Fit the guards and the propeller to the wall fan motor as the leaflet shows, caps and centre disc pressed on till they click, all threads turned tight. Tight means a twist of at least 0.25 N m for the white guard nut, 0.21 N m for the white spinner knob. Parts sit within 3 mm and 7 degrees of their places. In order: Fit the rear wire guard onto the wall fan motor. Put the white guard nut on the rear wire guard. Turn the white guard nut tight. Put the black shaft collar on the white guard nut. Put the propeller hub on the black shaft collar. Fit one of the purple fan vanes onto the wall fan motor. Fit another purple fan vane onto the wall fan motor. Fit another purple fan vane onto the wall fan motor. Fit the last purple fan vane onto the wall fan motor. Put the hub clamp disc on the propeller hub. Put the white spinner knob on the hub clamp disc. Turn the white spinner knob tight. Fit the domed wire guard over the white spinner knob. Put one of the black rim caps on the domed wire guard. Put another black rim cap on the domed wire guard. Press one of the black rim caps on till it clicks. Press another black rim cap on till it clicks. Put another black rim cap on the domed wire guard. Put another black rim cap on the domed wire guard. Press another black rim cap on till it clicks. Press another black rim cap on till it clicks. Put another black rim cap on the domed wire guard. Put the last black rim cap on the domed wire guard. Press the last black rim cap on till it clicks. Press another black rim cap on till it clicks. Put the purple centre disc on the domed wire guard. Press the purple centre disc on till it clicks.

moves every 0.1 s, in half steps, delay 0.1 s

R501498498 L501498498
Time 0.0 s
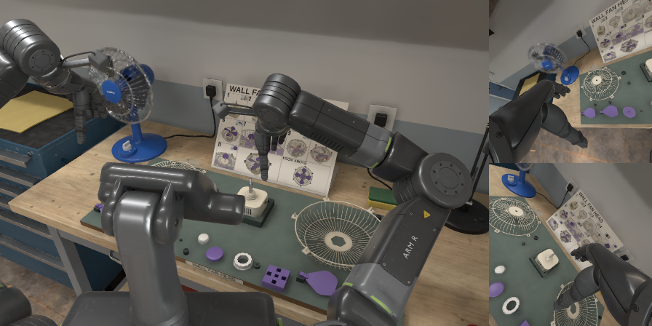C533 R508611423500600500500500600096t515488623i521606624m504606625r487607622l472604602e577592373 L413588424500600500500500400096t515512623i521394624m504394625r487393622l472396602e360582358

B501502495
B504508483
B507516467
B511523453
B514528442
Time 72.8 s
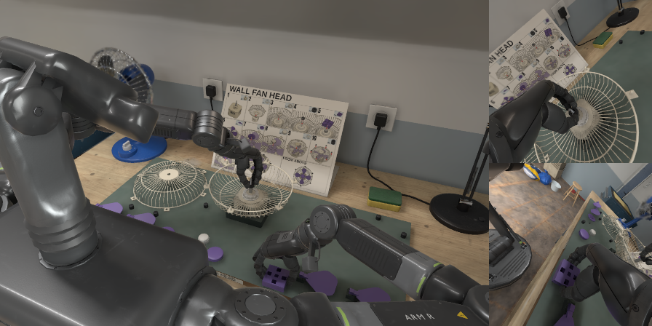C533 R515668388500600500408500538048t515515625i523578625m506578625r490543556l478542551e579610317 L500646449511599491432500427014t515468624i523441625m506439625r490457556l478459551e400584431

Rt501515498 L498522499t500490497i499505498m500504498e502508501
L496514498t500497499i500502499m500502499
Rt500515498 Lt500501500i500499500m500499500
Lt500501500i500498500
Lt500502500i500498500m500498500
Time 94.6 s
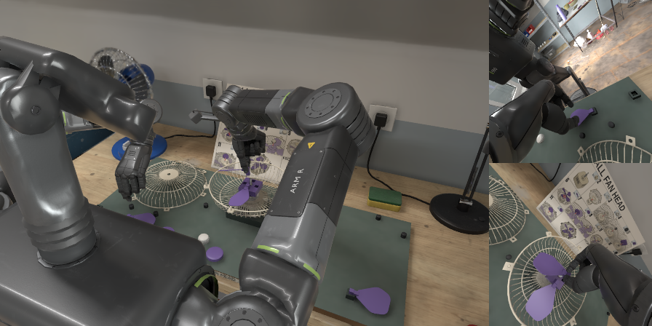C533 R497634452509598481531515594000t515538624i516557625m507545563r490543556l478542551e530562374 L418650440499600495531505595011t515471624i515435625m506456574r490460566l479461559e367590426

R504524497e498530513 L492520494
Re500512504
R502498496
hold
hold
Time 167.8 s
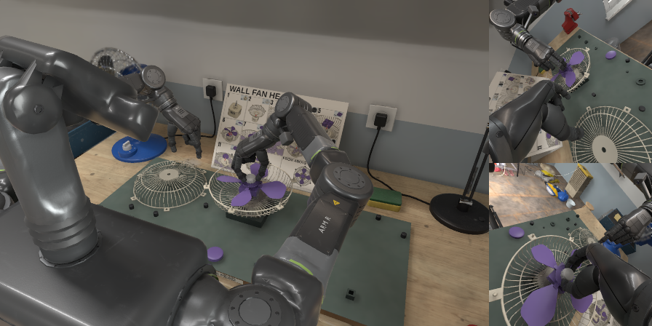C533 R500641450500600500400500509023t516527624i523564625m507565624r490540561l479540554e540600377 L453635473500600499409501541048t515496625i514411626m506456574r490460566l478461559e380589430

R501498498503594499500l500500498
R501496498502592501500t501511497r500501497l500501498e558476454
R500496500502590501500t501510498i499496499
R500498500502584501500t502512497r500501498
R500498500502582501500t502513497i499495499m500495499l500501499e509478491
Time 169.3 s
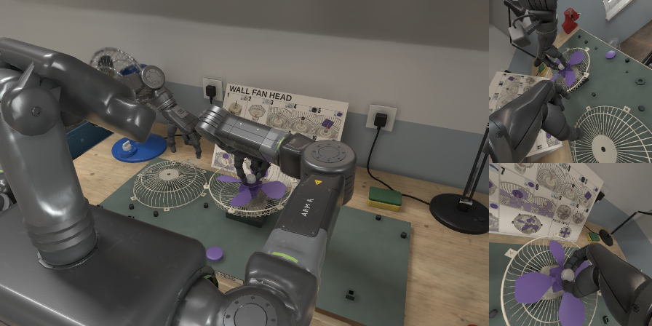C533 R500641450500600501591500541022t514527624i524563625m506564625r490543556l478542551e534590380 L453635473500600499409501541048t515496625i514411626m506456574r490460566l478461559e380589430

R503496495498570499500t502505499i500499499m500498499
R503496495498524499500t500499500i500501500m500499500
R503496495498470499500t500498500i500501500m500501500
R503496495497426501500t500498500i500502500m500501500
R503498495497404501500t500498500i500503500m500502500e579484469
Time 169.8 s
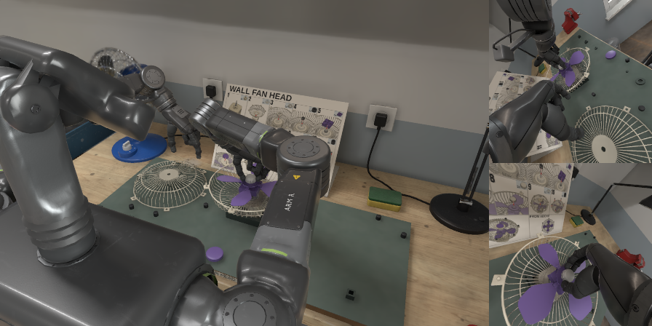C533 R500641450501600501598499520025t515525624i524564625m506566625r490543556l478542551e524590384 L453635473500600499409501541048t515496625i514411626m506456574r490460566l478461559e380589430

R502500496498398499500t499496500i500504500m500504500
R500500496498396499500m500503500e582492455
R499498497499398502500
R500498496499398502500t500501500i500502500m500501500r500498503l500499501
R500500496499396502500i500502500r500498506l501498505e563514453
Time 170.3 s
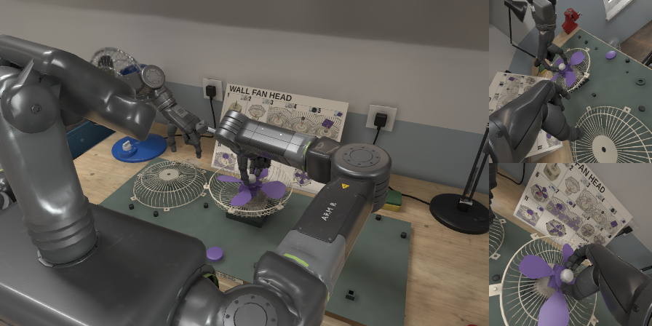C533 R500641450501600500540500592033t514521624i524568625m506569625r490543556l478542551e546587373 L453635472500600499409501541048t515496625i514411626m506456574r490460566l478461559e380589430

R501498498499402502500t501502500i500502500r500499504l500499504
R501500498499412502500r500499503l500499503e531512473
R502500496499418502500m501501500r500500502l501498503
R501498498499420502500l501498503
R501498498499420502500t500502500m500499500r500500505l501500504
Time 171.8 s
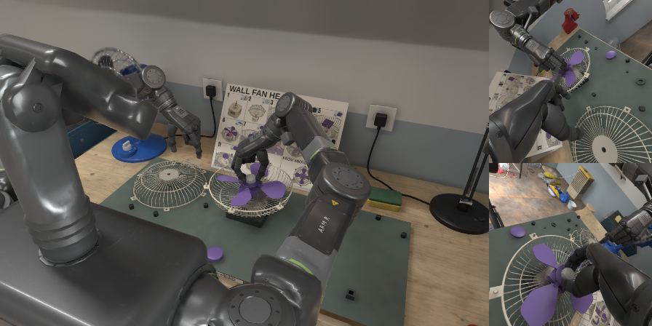C533 R501641450500600500400500503023t516529624i523566624m506566624r490541562l479540556e539601378 L453635472500600499409501541048t515496625i514411626m506456574r490460566l478461559e380589430

Rl500500498
R499496497501518498500t500513497r500501497l500501498
R499496497501556498500i499496500r500501497l500501498e556504467
R499498497501584498500
R501498498502592501500
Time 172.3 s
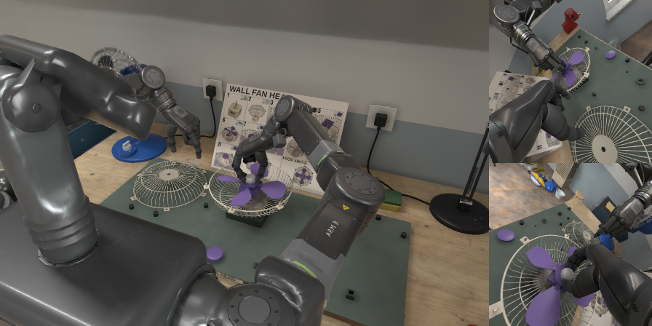C533 R500641450501600500405501530023t515528624i524565625m507565624r490541558l478541552e544601374 L453635473500600499409501541048t515496625i514411626m506456574r490460566l478461559e380589430

R500498500502590501500r500501499l500501499e551474458
R500498500502588501500
R500498500502584501500
R500498500500584500500t502514496r500501499e504482495
R500498500500586500500
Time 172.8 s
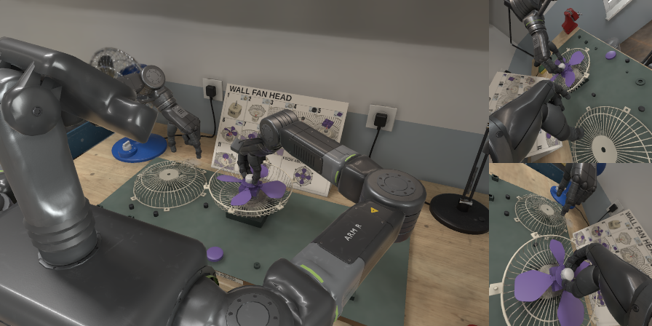C533 R500641450500600500457500590023t515528624i523565625m507566624r490542556l478542551e557595365 L453635472500600499409501541048t515496625i514411626m506456574r490460566l478461559e380589430

R500498500500590500500
R500496500500594500500
R502496501501596498500
R502496501501596498500e438486546
R503496499500598500500t504514496m499495498
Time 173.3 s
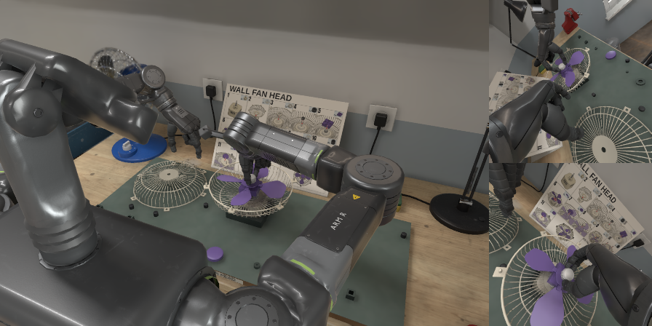C533 R500641450500600500539500592023t514528624i523565625m507566624r490543556l478542551e550592370 L453635472500600499409501541048t515496625i514411626m506456574r490460566l478461559e380589430

R503496499500596500500
R503496499499566497500
R501496498499528497500t508514497
hold
Rt509514497
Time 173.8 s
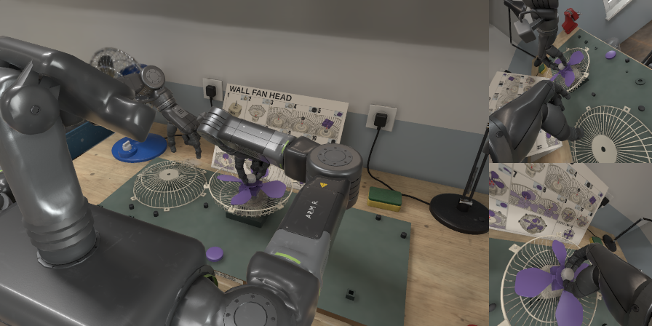C533 R500641450500600501582499557022t512529624i523565625m506565624r490543556l478542551e536591379 L453635473500600499409501541048t515496625i514411626m506456574r490460566l478461559e380589430

Rt508512497m500497499
R503498499t503505499i500498500m500499500 L515502496494494499500
R502500501498500499500t499500500i500500499m500501500 L532506493486486498500
Rt499499500i500501500m500501500 L550512489477474493500
R503500499497496501500t500499500i500502500m500502500 L557518488467464491500
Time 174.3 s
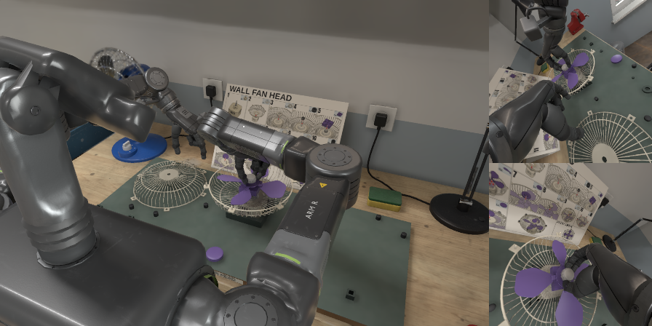C533 R500641450501600501582499557025t511526624i523565625m506566624r490543556l478542551e536591379 L459636471503599489405507531048t515496625i514411626m506456574r490460566l478461559e383591431

R502500496497462501500t501499500i500503501m500503500e530494483 L558522486460460485500e514530502
R502500496497420501500t502498500i500504500m500503500 L557526483460458481500
R503498495500396500500t501498499m500501500 L548534479468462483500
R503496495500390500500t501499499e574508447 L537544478477470484500e485560495
R503498495500396500500 L523542484487482489500
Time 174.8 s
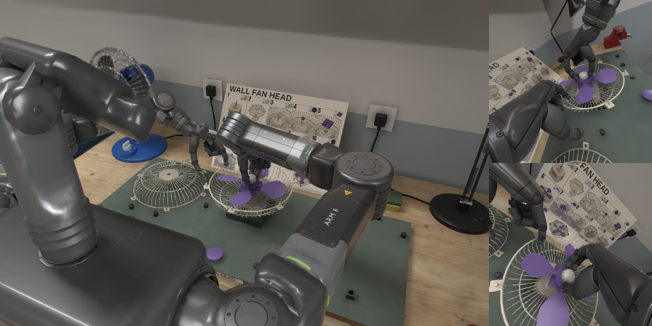C533 R500642450501600500535500594031t513523624i523570625m506569624r490543556l478542551e547591373 L473644467524590464403523495048t515496625i514410626m506456574r490460566l478461559e384599431

R500498496499404502500r500500501e542508465 L508534493495494496500
R499500497499410502500m500501500r500497503l500499504 L500524496
R501496498500414500500t501499501m500502501r500498506l500499503 L498512495
R501496498499416502500t502499501m501501501r500498509l501498506 L496500494
R501498498499416502500t502500501l501498506 L497498492
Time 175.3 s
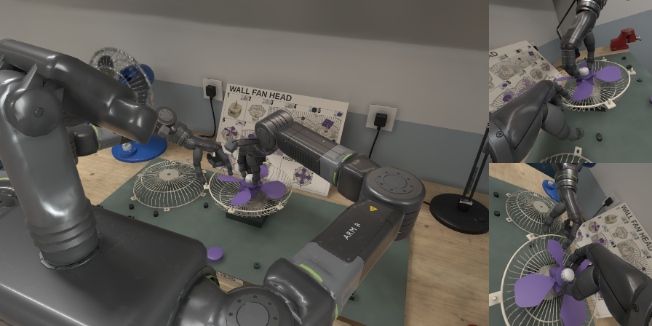C533 R500641450501600500451501587032t513523624i523570625m506569625r490540560l478541554e557594365 L475651465528588462404526489048t515496625i514410626m506456574r490460566l478461559e383607430

R501498498499416502500t502509498i500495499m500496499r500500503l501499504 L497498492
R499498497500414500500t501502500i500499500m500499500r500500501l500500502 L497498492
R500498496500408500500t501509499i500496500m500496499r500500499l500501500 L498498490
R499498497500408500500t499497501i500501501m500500501r500500501l500500501 L498498490
R499498497500434500500i500496500m500496500 L497498492
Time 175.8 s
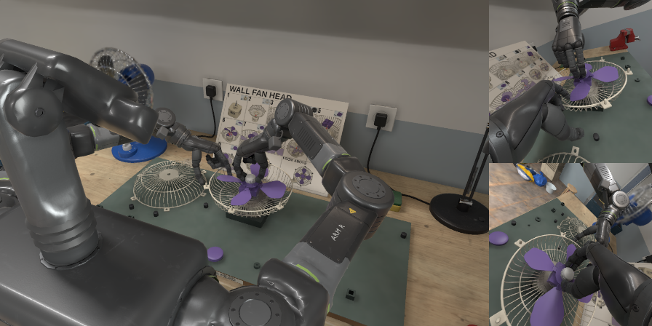C533 R501641450500600500403500524025t516527624i523567625m506567625r490540565l479539559e547602372 L474651463528588462404526489048t515496625i514410626m506456574r490460566l478461559e381607430

R497498496500470500500i500495500m500496500 Li501500499
Rt500499500m500495500 L500496496i501501499
Ri500495500m500496500
Ri500501500m500496500
Rt501510498i500496498m500497498r500500499l500500499
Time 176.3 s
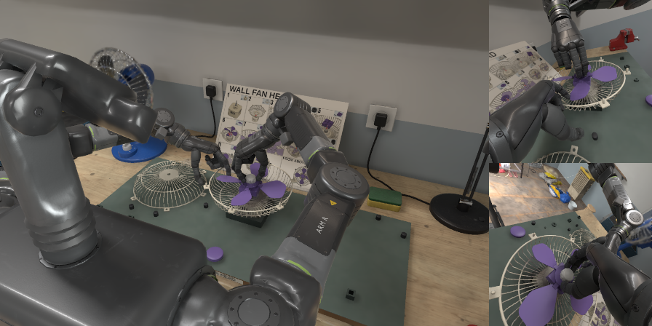C533 R500641450500600500400500502025t515524625i524564626m506562626r490540566l479539560e539601378 L474651463528588462404526489048t515496625i515411625m506456574r490460566l478461559e380607430

Rt502521494i499490496m500492496r500500497l500500497
Rt503529490i498486495m499488494l501500497
Rt502525492i498487496r500500497 Li501500501
Rt502525492i498486496r500500497l501501497
R500496496r500500497
Rt503526491i497485495m500488495r500500497
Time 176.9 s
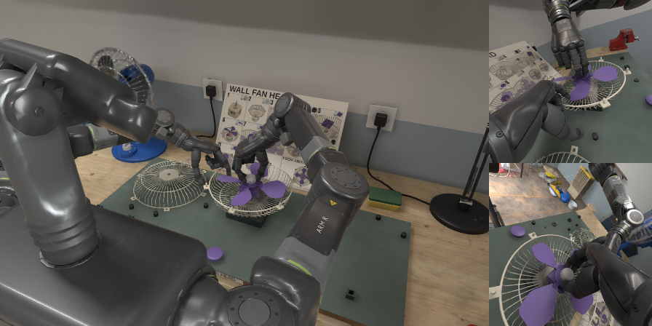C533 R500642450500600500400500503020t515527624i524563625m506561625r490540562l479539556e539601378 L474651463528588462404526489048t515496625i515411626m506456574r490460566l478461559e380607430

Rt503527491r500500497l500500498
Rl500500498
Rt504528490r500501497l500500498
R501496494m499488494l500501498 L503496495i499500500
hold
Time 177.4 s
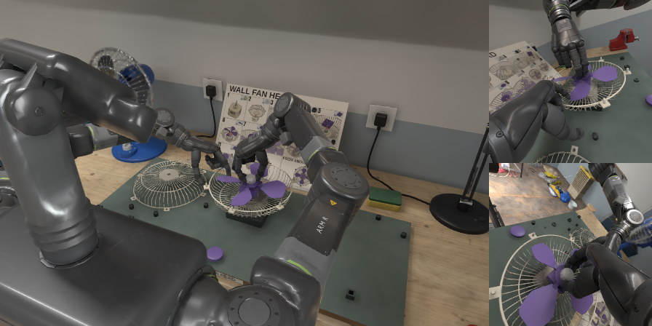C533 R500641450500600500400500503020t515527624i523563625m506561625r491540558l479540553e539601378 L474651463528588462404526489048t515496625i516411626m506456574r490460566l478461559e380607430

R501496494i498484494r499501499
Li500499499
hold
R501496494500508500500r500502499l500501499
R503496495500532500500e532502480
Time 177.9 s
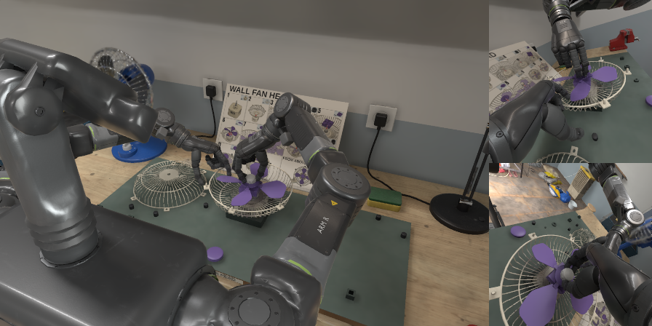C533 R500641450500600500400500503020t514527624i524563625m505561625r490541557l479541551e539601378 L474651463528588462404526489048t515496625i515410625m506456574r490460566l478461559e380607430

R502496496500554500500 Li500500501
R502496496502566501500
R502496496502566501500e552492461
R502496496502566501500 Li501501500
R502496496502558501500
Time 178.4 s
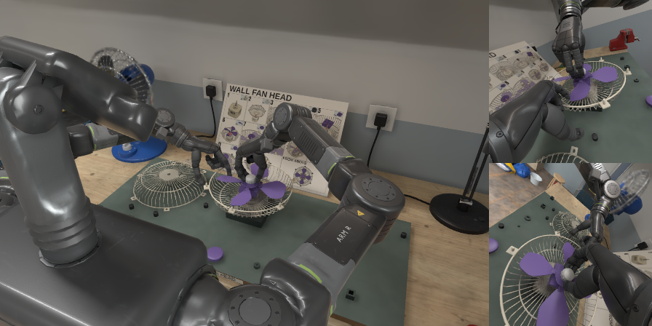C533 R500641450500600500415500552019t511528624i524562625m505562625r490543556l478542551e551601369 L474651463528588462404526489048t515496625i514410626m506456574r490460566l478461559e380607430

R500496496502534501500t509528490 Li501501500
R499496497500512500500 Li501501500
L500498496500500500500
hold
Rt510528490
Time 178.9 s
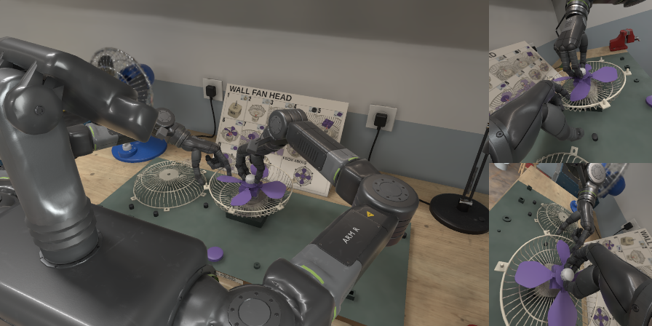C533 R500641450500600500427500569019t511528624i524562625m505562625r490543556l478542551e555599366 L474651463529588462404526489048t515496625i515411625m506456574r490460566l478461559e380607430

hold
hold
R499496497t511528489
hold
Li501501500
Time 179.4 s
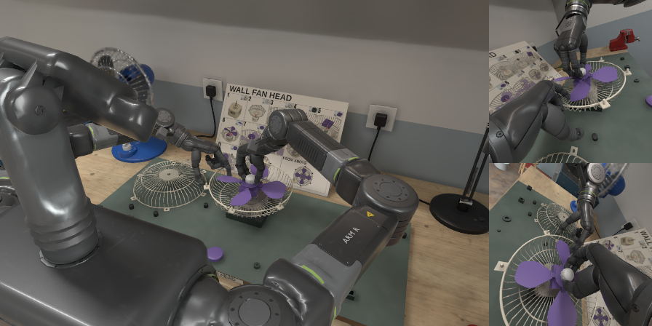C533 R500641450500600500427500569019t512528624i524562625m505561625r490543556l478542551e555599366 L474651463529588462404526489048t515496625i515411625m506456574r490460566l478461559e380607430

hold
Rt510526491i497486495m500489495
R499494497500500500500t504512497i498494498m500495498
R499494497500498500500t499500500i500501500m500501500
R499496497500472500500t500499500
R500496496500436500500t500499500i500502500m500502500
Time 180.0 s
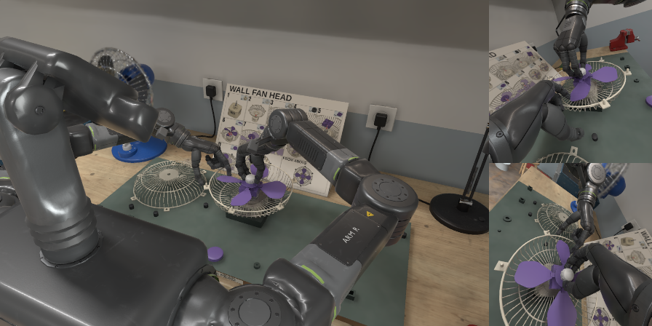C533 R500641450500600500427500568021t512526624i524563625m505562625r490543556l478542551e555599366 L474651463529588462404526489048t515496625i515411625m506456574r490460566l478461559e380607430

R499498497500414500500t501499500i500502500m500502500 Li500501500
R499498497500406500500t500497500i500503500m500503500
R500498496500428500500m500503500
R500498496500468500500t500498499
hold
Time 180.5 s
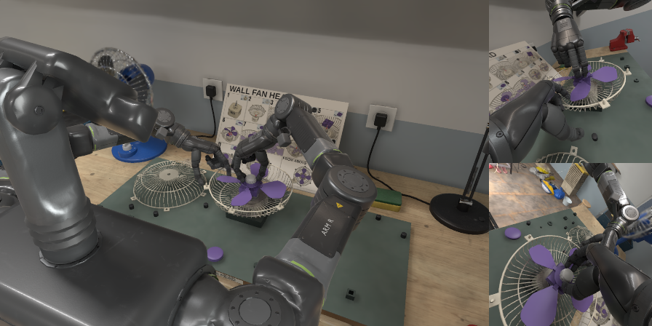C533 R500641450499600500400499506029t513522624i524567625m505566625r490543556l478542551e540601377 L474651463529588462404526489047t515496625i515411625m506456574r490460566l478461559e380607430

Rt502501500i499499500m501501500r500499504l500499503
Rt502504501i499495500m501496500r500497510l501497509
Rt502504501 L501498498
R499498497t501504500i500495500
Rt501500500i500499500m500496500
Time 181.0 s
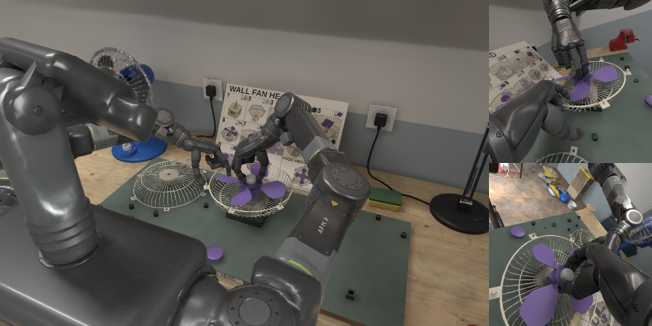C533 R500641450500600500400500503025t514524624i524564626m506564625r490540564l479539558e539601378 L474651463529588462404526489047t515496625i515411625m506456574r490460566l478461559e380607430

Rm500496500 Li500500501
Rt501502500i500498500m500501500
Rt501514497i499493498m500496498r500500499l500500499
Rt502523494i498489497m500492496r500500497l500500497 Li501500500
R502498496500516500500t502523493i498489496m500491496l501500497
R501498498500542500500t503523493i498488496m499490496r500500497e543502472
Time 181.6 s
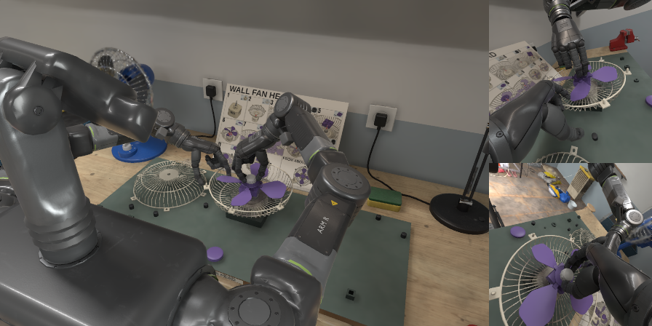C533 R500641450500600500400500505022t514525624i524562626m506562625r490540564l479539558e539601378 L474651463529588462404526489047t515496625i515411626m506456574r490460566l478461559e380607430

R502498496500560500500t504524493i498487496r500500497l501501497
R502496496503566499500t506527491i498487495m499488495
R501498498502566501500t507529490i497486495m500486494r500500497 Li500500499
R503498499502566501500t509531489r500501497l500500498e539482470
R502496501502548501500m499485493l500500498
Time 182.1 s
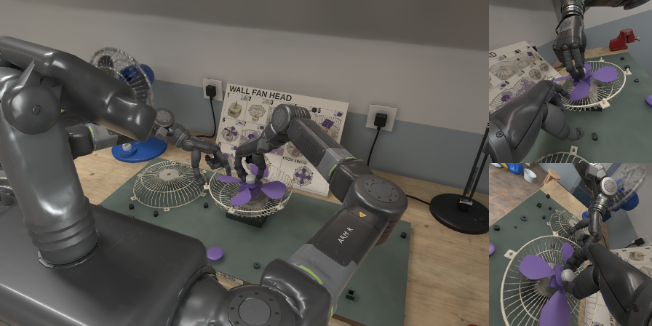C533 R500641449500600500418500557020t511526624i524560625m507563625r490540560l479540554e552601369 L474651463529588462404526489048t515496625i515411625m506456574r490460566l478461559e380607430

Rr500501498l500500498
R503496499500506500500
Rt510530489r499501498l500501499
Rt510529490 Li501501501
Rt505514497i499494498m500493497r500501500
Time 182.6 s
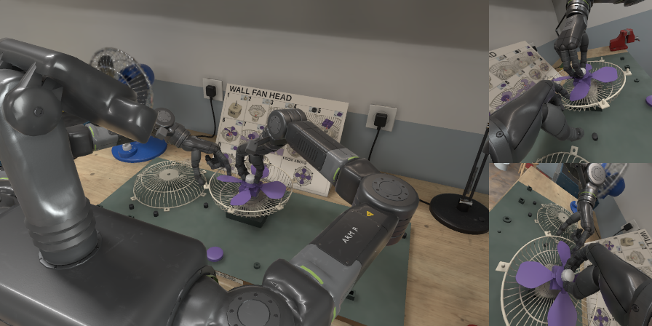C533 R500641450500600501427500569020t511526624i523560625m506563625r490541557l479540552e555599366 L474651463529588462404526489048t515496625i514410625m506456574r490460566l478461559e380607430

R503498499500498500500t499500500i500500499m500500501r501499501l500499501
R503498499498474499500t500499500i500501500m500501500
R504498497498440499500t500499500i500502500m500502500 Li502501500
R504498497498414499500t500499499i500502500m500502499
R501498498500406500500t500497500i499502500m500503500
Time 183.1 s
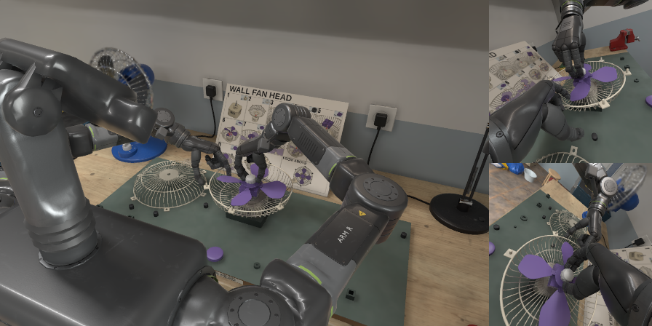C533 R500641450501600500410501544026t511524624i524564625m507565625r491541558l478540552e552601369 L474651463529588462404526489048t515496625i515411625m506456574r490460566l478461559e380607430

R498498495499426502500t500498500i499501500m500503500
R498496495499464502500i499501499
R501496494
Rt501501500i500503500m500501500r500499502l501500502
Rt504506500i501498501m500495500r499500508l501499507 Li499500500
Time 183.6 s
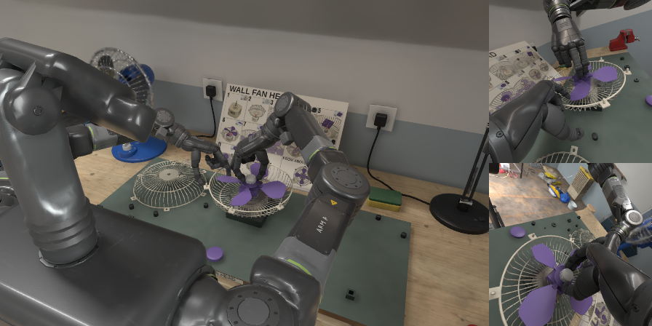C533 R500641450500600500400500503030t511522624i523566625m507568625r491540558l478540553e539601378 L474651463529588462404526489048t515496625i516411625m506456574r490460566l478461559e380607430

Rr499500508
Rt503505500i500496500m500495500l500500505
Rt501500500i500499500m500499500
Rt502511497i499494498m499495497r500500499l500500499
Rt503523493i498489496m499490495r500500497l500500497
Rt504531489i498485495m499486494l501500497
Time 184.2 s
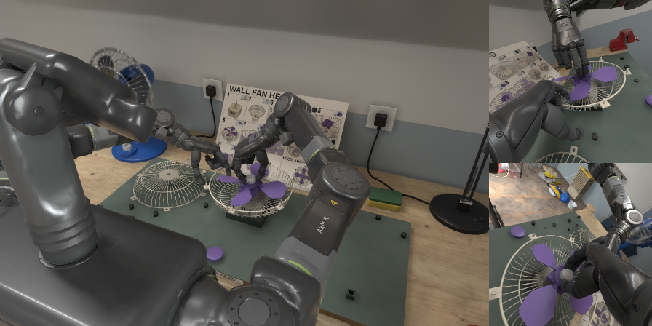C533 R500641450500600500400500503024t514525624i524565626m506564625r490540566l479539560e539601378 L474651463529588462404526489048t515496625i515411625m506456574r490460566l478461559e380607430

Rm500488495r500500497
R499496497500510500500r500500497l501501497e508494493
R499496497501532498500t503528490
R499496497501546498500r500500497
R500496496502550501500r500501497l500500498 Li501500500
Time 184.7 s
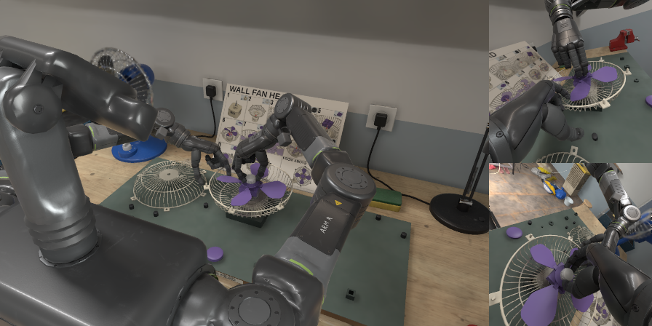C533 R500641450501600500401501514020t513527624i524563625m507562624r490540561l479540555e542600376 L474651463529588462404526489048t515496625i515411625m506456574r490460566l478461559e380607430

R499496497502550501500
R501496498502552501500t509528489r500501497l500500498
R501496498502540501500e524490483
R499496497500520500500t513528490m499488495r500501498l500501499
R499496497500506500500
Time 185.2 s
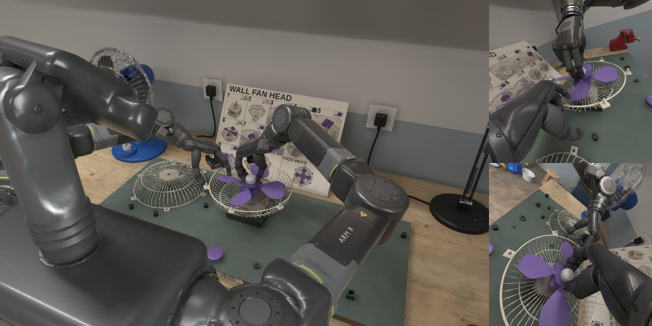C533 R500641450500600500416500555018t507529623i525561625m507563624r490541557l479540552e553600368 L474651463529588462404526489048t515496625i515410625m506456574r490460566l478461559e380607430

hold
Rt515528490r499502499l500501499
Rt508515497i498494498m499494498r500501500
R499496497500500500500t499500500i500499500m500499500r500499500l500499500
R499496497500482500500t500499500i500501500m500501500r500499500l500499501 Li500501501
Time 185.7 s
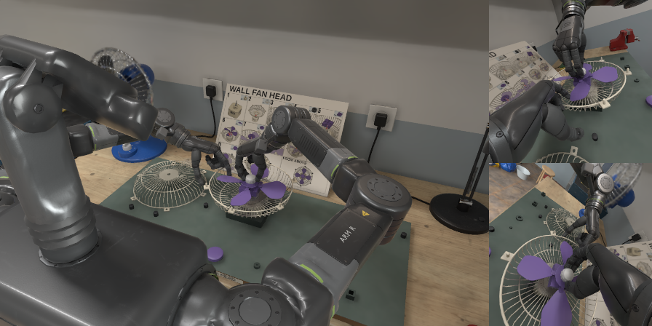C533 R500641450500600500417500556019t508529623i525561625m507563625r490543556l478542551e553600368 L474651463529588462404526489048t515496625i515410625m506456574r490460566l478461559e380607430

R500496496501452498500t500499500i500502500m500502500r500499500
R502498496501432498500t501499500i500502500m500502500
R501498498498426499500t500498500i500502500m500503500 Li501501500
R499498497498442499500t500497500i500503500m500503500
R498496495500472500500
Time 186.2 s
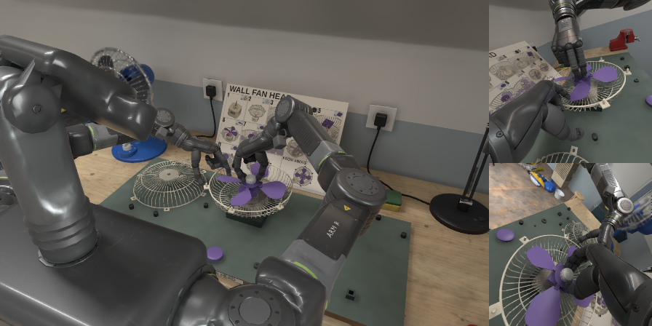C533 R500641450500600500401500515025t507525623i525565625m507565625r490541556l478541552e543601375 L474651463529588462404526489047t515496625i515411626m506456574r490460566l478461559e380607430

hold
hold
Rt508506501i499495500m499496500r500499510l501498508
Li500500499
Ri499495500m500496500
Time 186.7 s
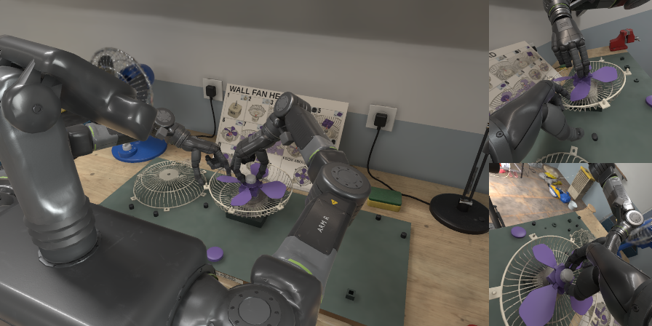C533 R500641450500600500400500502028t508524624i525566625m507567625r490541558l478540553e539601378 L474651463529588462404526489047t515496625i515411626m506456574r490460566l478461559e380607430

Rt503500500i499500500m500495500
Rt502504499i500499499m501500500 Li500499500
Rt503515496i499494498m500496498r500500499l500501499
Rt503524493i499489497m499493496r500500497l501500497
R502498496t503524493i498489497m499491496
R500498496500512500500r500500497l501501497
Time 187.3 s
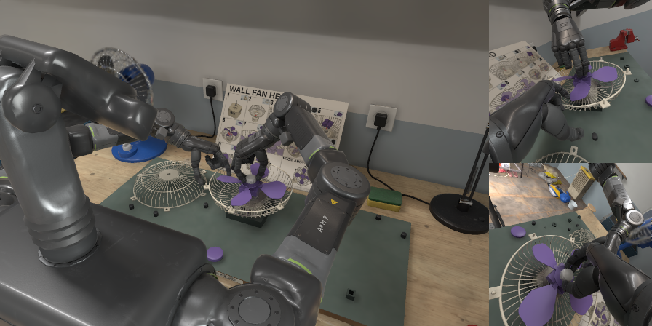C533 R500641450500600500400500503022t514526624i524564625m506563625r490540565l479539559e539601378 L474651463529588462404526489048t515496625i515410625m506456574r490460566l478461559e380607430

R499498497500532500500r500500497l501500497e532502480
R499498497502546501500
R499498497502550501500r500500497l500500498
R500496496500552500500t506523493i498489496r500500497l500500498 Li501500501
R499496497500552500500t508526492i498487496m500491497e535490474
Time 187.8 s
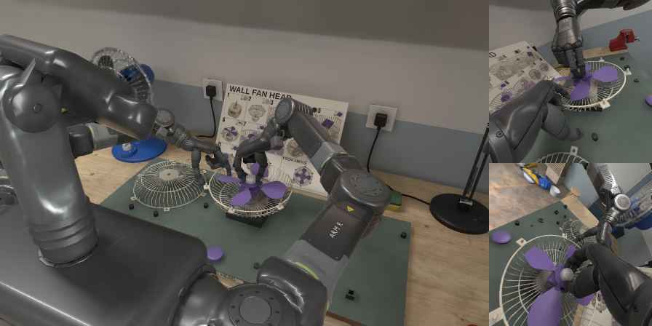C533 R500641450500600500405500532020t510528624i524563625m506562624r490540561l480539555e547601372 L474651463529588462404526489048t515496625i515410625m506456574r490460566l478461559e380607430

R499496497502540501500t511528490i498486495m500489495r500501497l500501498
Rt513529489
Li500501500
Rt515529489m499488494r499501499l500501499
hold
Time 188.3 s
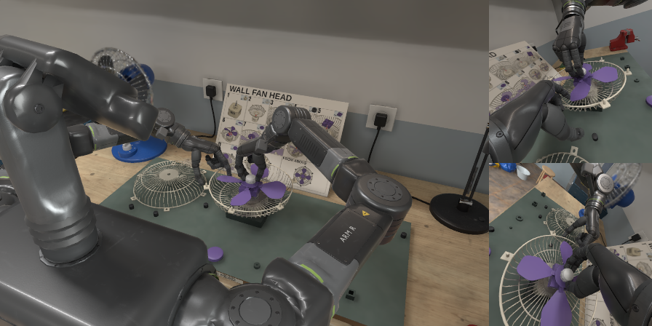C533 R500641450500600500417499556018t507529623i525561625m507562624r490542557l478541551e553600368 L474651463529588462404526489048t515496625i515411626m506456574r490460566l478461559e380607430

Rt508515497i498493498m499494498
Rt499500500i500499500m500500501r501499500l500499501
R499496497499482497500t500499500i500501500m500501500
R500498496499452497500t501499500i500502500m500501500 Li501500499
R502498496500432500500t501499499m500502499
R501498498500426500500t501499500i500502500m500502500
R499498497500442500500t500497500i500504500m500504500
